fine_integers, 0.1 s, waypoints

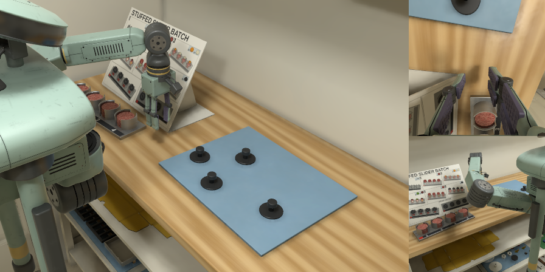R 570 171 83, 0 1 -100, -99 -11 0, 42. Base. Camera -61 -776 757, 54 64 -54, 77 -64 2
56981,17050,8325,-23322,20965,120,4165,0,0,0

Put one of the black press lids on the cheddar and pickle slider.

58418,11757,8182,-23368,20987,49,4167,-17,1,0
